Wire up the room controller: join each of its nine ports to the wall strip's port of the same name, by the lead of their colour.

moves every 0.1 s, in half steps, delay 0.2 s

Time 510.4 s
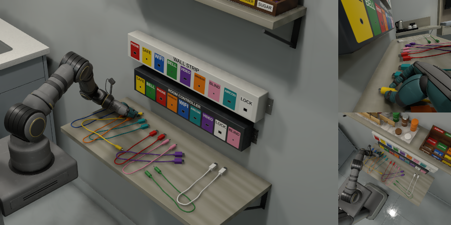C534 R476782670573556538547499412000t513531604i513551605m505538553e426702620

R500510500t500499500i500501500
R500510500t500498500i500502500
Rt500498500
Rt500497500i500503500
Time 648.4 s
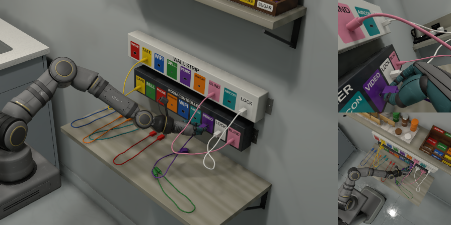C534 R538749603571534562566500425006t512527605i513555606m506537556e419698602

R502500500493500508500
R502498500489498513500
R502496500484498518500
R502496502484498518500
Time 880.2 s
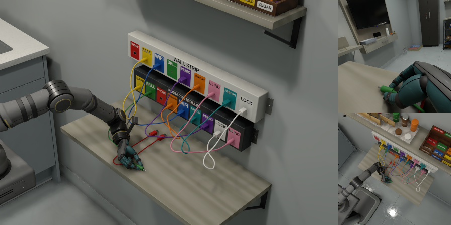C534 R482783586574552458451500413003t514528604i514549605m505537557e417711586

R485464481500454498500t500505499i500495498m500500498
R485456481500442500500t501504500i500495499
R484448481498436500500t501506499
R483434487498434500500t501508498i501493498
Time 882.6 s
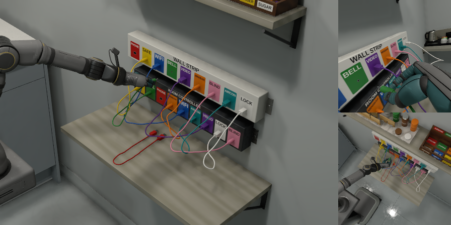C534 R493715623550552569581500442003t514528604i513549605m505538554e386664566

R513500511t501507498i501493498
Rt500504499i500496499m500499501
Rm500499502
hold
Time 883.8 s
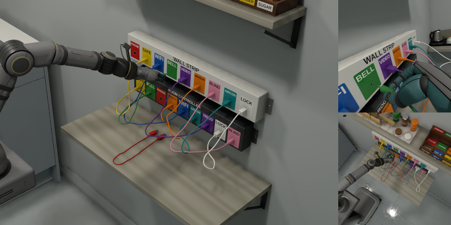C534 R501715631548554569582500443004t514527604i513550605m505537556e394669570

R513500513
R515498513
R513500511
hold
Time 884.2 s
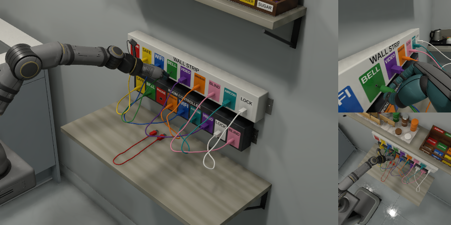C534 R504715634546559566582502442004t514527604i513550605m505537556e399672571

hold
R503500503t501505498i501494498
Rt500506498i501493498m500500499
Rt500507498i501492497
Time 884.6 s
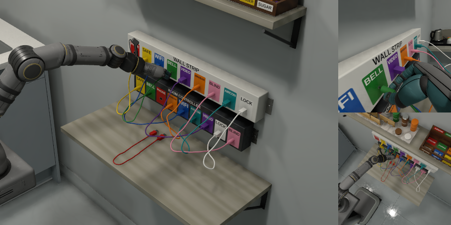C534 R505715635546559566582502442003t514527604i513550605m505537556e400674572

Rt501509498i502491497m500500498
Rt502511497i502489496
R503500503500502500500m500500498
R503500505500506500500
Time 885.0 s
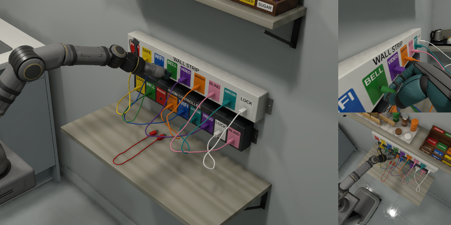C534 R506715635546559566582502442003t513527604i513548605m505537555e401674572

R504500507500512500500
R504498509502516502500
R502500510502518502500
R502500508502518502500
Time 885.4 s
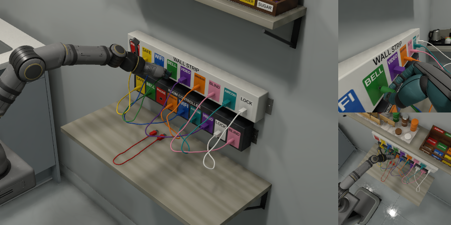C534 R506715636548559565580502440003t514528604i514548605m505537553e401674573

R502500508502516502500
R501500506502512502500
hold
R503502503500504500500
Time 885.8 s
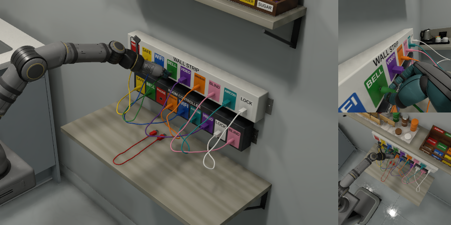C534 R506715636554559560573503431003t513528604i514548605m505537553e401676576

hold
hold
hold
R505500505502502502500t504516494i502486494
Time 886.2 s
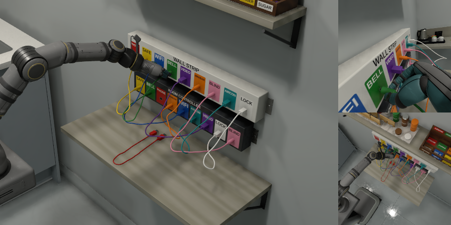C534 R506715637556559559570504429003t512528604i514548605m505537553e401676577

R506502507503504503500t505517494i503484494
R508502510505506503500t505518494
R509502512505506505500
R510500516t505517494i501483493
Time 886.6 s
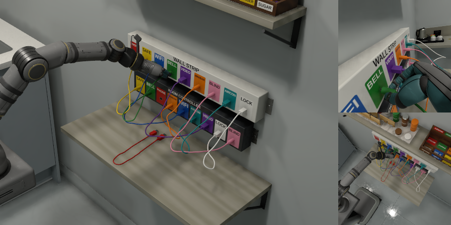C534 R506715637556559558569505428002t512529604i515548605m505537553e402677577

R509502514503504503500i500482492
R507502513t506516494
hold
Rt510517494i501484493
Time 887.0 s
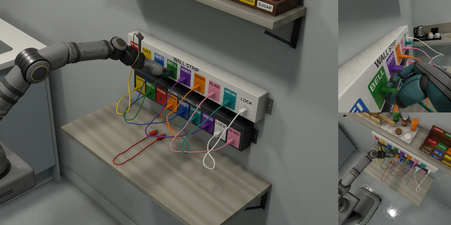C534 R507715638557559558567509426000t511529604i518547605m505537553e403679578

hold
hold
Ri498483491
Rt506515494i496482491
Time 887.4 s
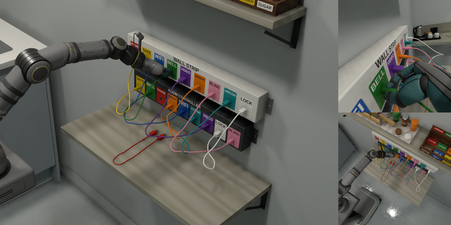C534 R507715638557559557566509426000t514529604i520547605m505537553e403679579

R503504505t502507498i498492497
R496504499t496498501i504500501
Rt494496501i504502501
Rt495495501i503502500
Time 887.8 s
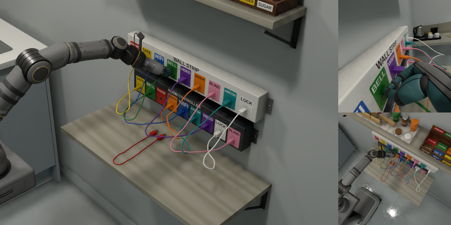C534 R507714638557559558566509426000t519532603i517546605m505537553e403679579

Rt496496500i501502500
Rt498495500i501505500m500500501
Rt499492500i498510500m500499505
R500498498t499494500i494510500m500500505
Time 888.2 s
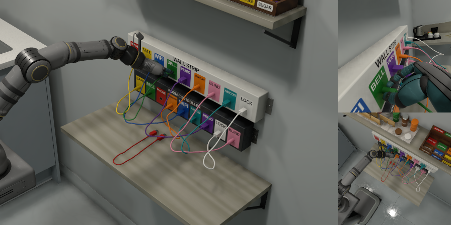C534 R507715638557559558566509426004t514527604i520550606m505537553e403679578

R494488491500500498500i495506500m500500505
R485474481i495502500m500500505
R463466461501500494500m500500504
R439464440503500487500i498499500m500500503
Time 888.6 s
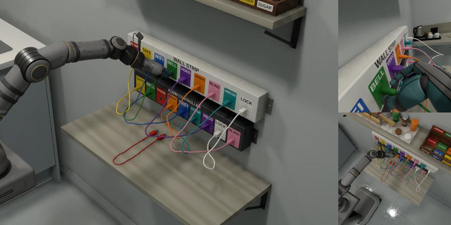C534 R506714637557559558566508426015t513521604i516559606m505537558e403678578

R416476416506498482500
R403494403506496482500
R397520398507496484500
R397540398507496484500
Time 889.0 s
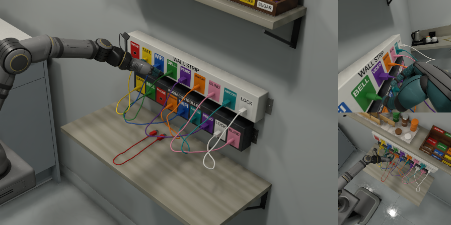C534 R495708626561552559568504426015t513520604i513559606m505537562e391667571

R403564407506496488500
R411584415504498491500
R426606433503498493500
R440622450503498495500
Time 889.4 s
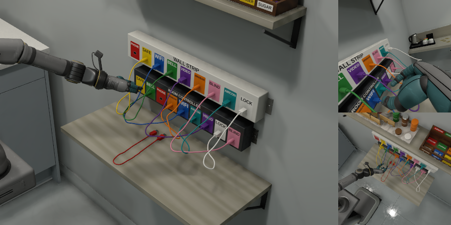C534 R478715609564544563570501428015t513520604i513558606m505537562e373659561

R455636471
R467642489
R479646505
R490646519
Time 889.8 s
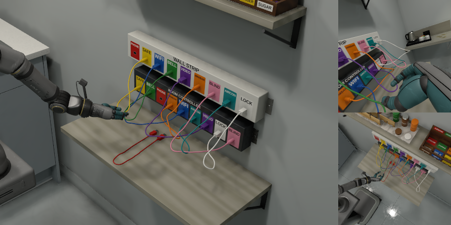C534 R467737600565541564570500429015t513520604i513558606m505537562e374659561

R506640538
R524630554500498500500
R544608570
R559584581500498500500
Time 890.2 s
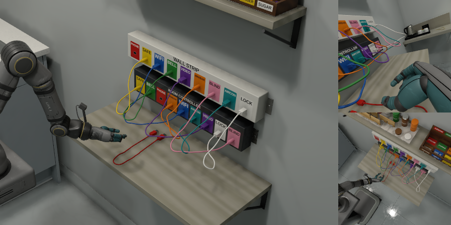C534 R466762604565541564570500429015t513520604i513558606m505537562e395670572

R562556576
R555532564500498500500
R538514541
hold
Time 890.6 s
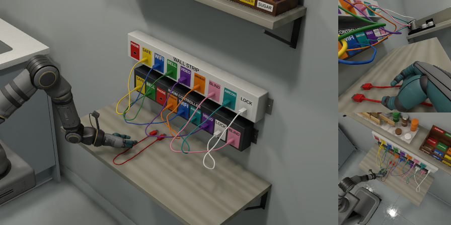C534 R476777618564540565571500430015t513520604i513558606m505537562e408686582

hold
hold
R508502508e507508496
R516508517500502500500
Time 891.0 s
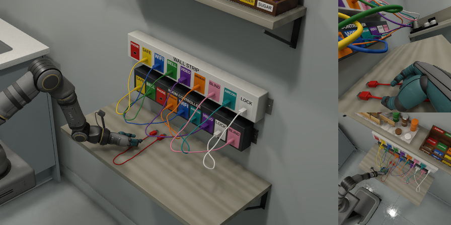C534 R479778621564540565572500430015t513520604i513558606m505537562e409690584

R529512530
R538516541500502500500
R545516547498502502500
R546514549497500505500
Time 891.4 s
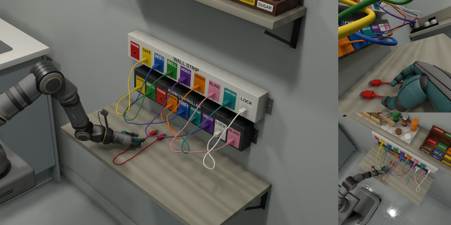C534 R482779625565540565571500429015t513520604i513558606m505537562e411693584

R540508540495500505500
R531506530495500505500
R521504520495500505500
R513504513495500505500
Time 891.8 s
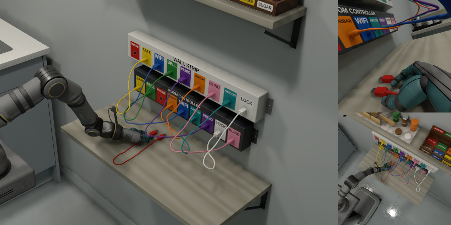C534 R490782633564543564571500429015t513520604i513558606m505537562e412699588

R508504507
hold
Rt499500500
Rt499502500i499496500
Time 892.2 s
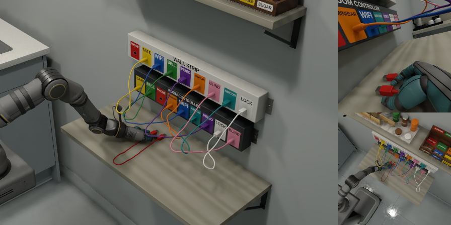C534 R492783635563546562570500429015t513520604i513558606m505537562e412701589

Rt499505500i499494500
Ri500493500
Rt499505500i500492499
Rt500504500i501492499
Rt500504500i501493500
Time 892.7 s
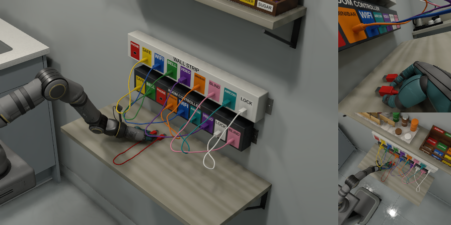C534 R492782635563546562570500429009t513524604i513554606m505537562e413701589

Rt500503499i501496499
Rt500509497i501491496m500500498
Rt500514495i502486494m500500497
R500500500i502487495
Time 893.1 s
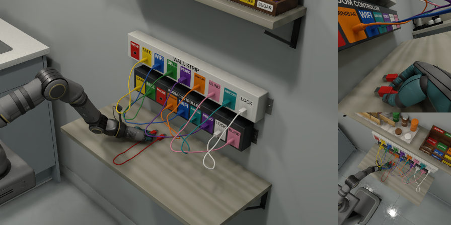C534 R492783635563546562570500429006t514525605i513550606m505537562e413701589

Rt500515495i502486495m500500497
hold
Rt500512496i502487495m500500497
Rt501514495i503486494
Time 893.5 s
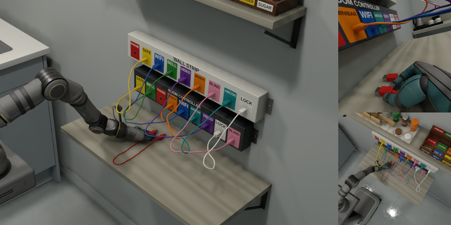C534 R492783635563546562570500429004t513526604i513549605m506537558e413701589

Rm500500497
Rt500509498i501491497
Rt500505499i500494498m500500498
hold
R500500498
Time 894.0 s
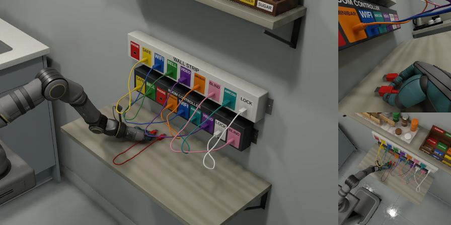C534 R492783635563547562570500429005t514526604i514549605m506537555e413701589

R492498493505500495500
R483494487510500490500
R468492476513500487500
R456492469513500487500
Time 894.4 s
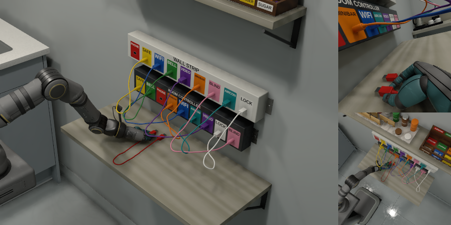C534 R492783635563546563570500429006t514525604i513550605m506537554e413701589

R446494461510500490500
R439494458
R437494457t500508498i501493498
R436490459t500510497i501491497m500501499
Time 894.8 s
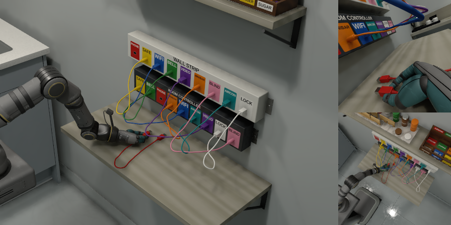C534 R485781630566536566571500429006t513525604i513550605m506537554e412698588

R432484460498502502500t501511497i502490497
R428476461497502505500t501512496i502488496
R424462464495502505500t501514496i502487495
R424452470493502508500i502486494
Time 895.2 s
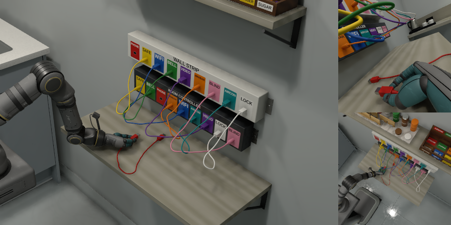C534 R473779623567535566570500429005t513526604i513550605m506538553e410693586

R426438482492502508500
R433428492492504508500t501514495
R442420505492504508500
R451414511493506508500
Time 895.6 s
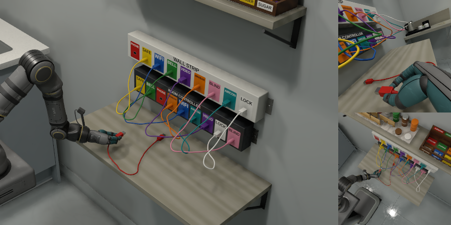C534 R460772617566540564569500428005t513526604i513549605m506538553e403681583

R463410518493504508500
R473408525495504507500
R491412535495502505500t501512496i502489496
R510418545497500505500t501507498i501493498m500500499
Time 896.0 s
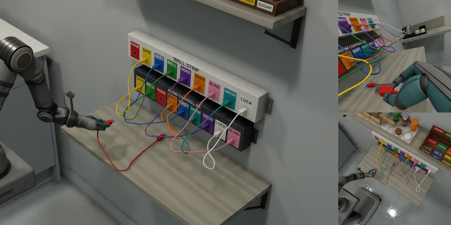C534 R450757618566546560567500426005t513526604i513549605m506538553e389668577

R535440554497496503500t501506499i501495499
R555460562498494502500m500499500
R573484560498494500500i501493498
R581498558500494500500m500500501
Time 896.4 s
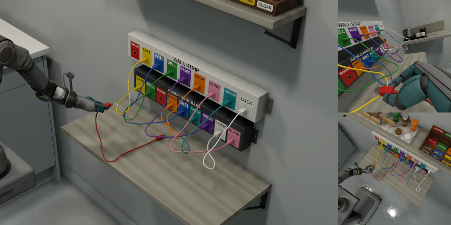C534 R451743625564549558567500426006t513526604i513550605m506538553e379663571

R587508550502496498500t501508498i501491497
R589514542502496498500t501510497i502490496
R592518527t501511497i502488496
R595520514502498498500t501513496i502488496m500500499
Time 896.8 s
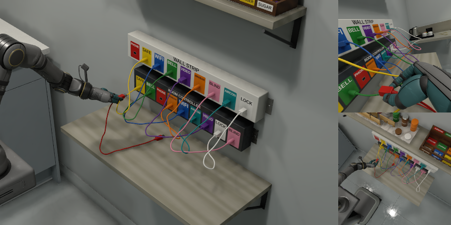C534 R464741636562550560569500428006t513526604i513550605m506538553e387667576

R593526502t501515495i502485494
R585530493502500500500
R566532492
R548528493500500500500
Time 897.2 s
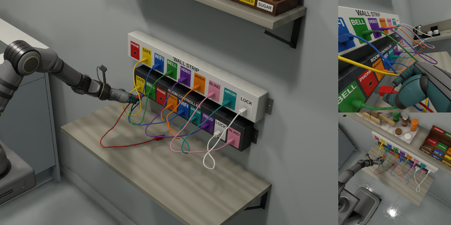C534 R480745640562549561570500429005t513526604i513549605m506538553e396674580

R526518496t500512496i502487495
Rt500508498i501491498
Rt500506498i501493498m500500501
hold
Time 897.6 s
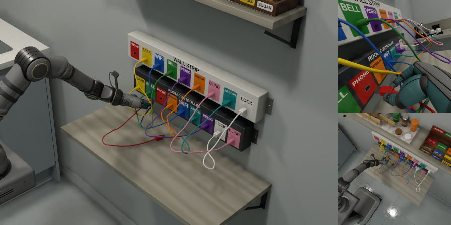C534 R489750639562549561570500429005t513526604i513549605m506538552e402680582

Rt500507498i501492497
hold
hold
R510500506501502504500e510508498
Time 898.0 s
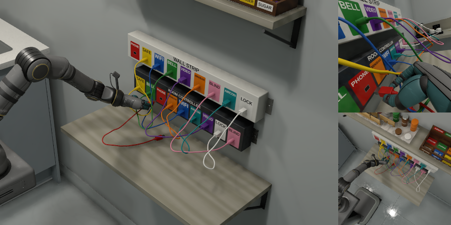C534 R490750639562549561570500429006t513525604i513549605m506538553e402680582

R517500513
R524502517503504505500
R524502517503502505500
R520500516503502503500
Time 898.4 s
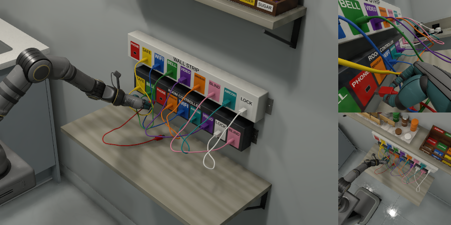C534 R491750640562550561570501428006t512525604i513549605m506538553e403681582

R515500513
R513500511
R513500511
R510500508
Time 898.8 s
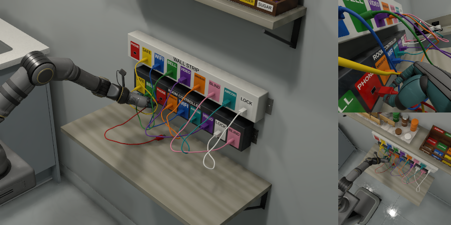C534 R495750643562550561569503427006t512525604i513549605m506538553e405684583

hold
Rt502510498i502491497
Rt502511498i502489497
Rt502512497i502488496
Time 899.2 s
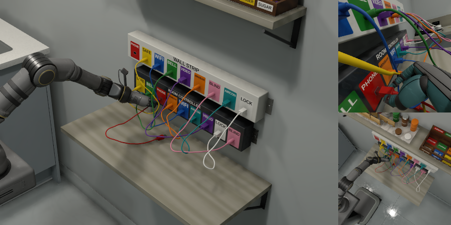C534 R496750644562550561569503427006t512525604i513549605m506538553e406685584

Rt502514496i502486495
Rt502515495i502485494m500500499
R505502503508500490500t502514496
R505504505518500478500i502486495
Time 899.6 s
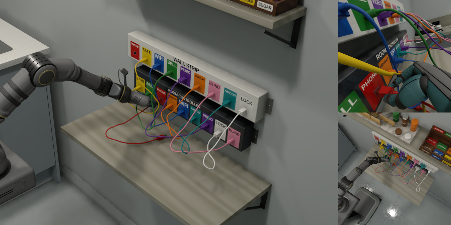C534 R496750644562550561569503427005t512526604i513549606m506538553e406685584

R506506507524498468500t502513496i502487495
R506506507527498463500
R504504507522496470500t503512497
hold
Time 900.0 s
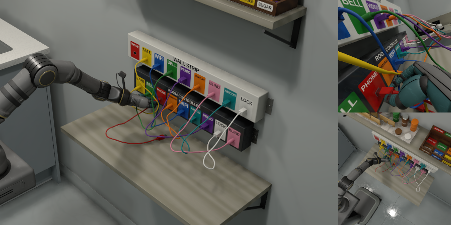C534 R496750644566539564569502428005t511526604i513549606m506538552e406687585

R503500505507498492500i502487496
R503500505
hold
hold
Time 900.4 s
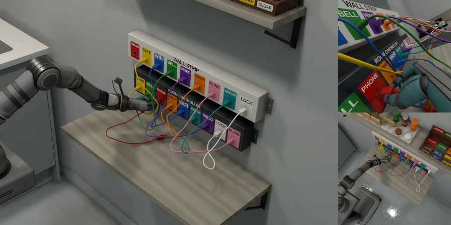C534 R496750645569524568570500429005t512526604i513550606m506538552e408690586

R506498509t502515495i503483493m500500501
R507498515t504526489i506472486
R510498518t506535482i508464478
R511498522i508464477
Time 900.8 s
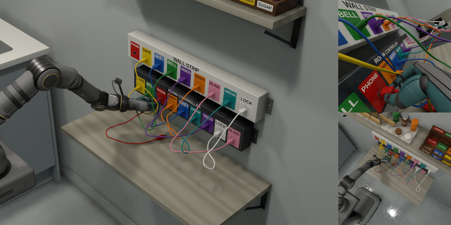C534 R496751645569523568570500429004t511527604i513550606m506538552e408690587

R512498524t506534482
R512498528
hold
hold
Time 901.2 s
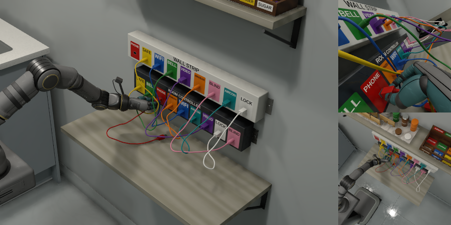C534 R497750646570523568570500428003t511528604i513550606m506538553e408691587

hold
hold
hold
hold
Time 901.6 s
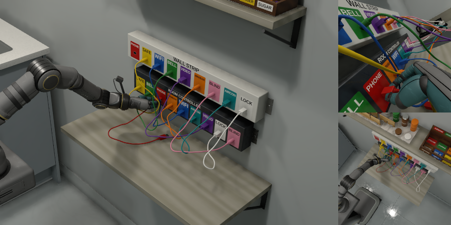C534 R497750647570523568569500428003t511529604i513550606m506538553e408692588

hold
hold
hold
hold
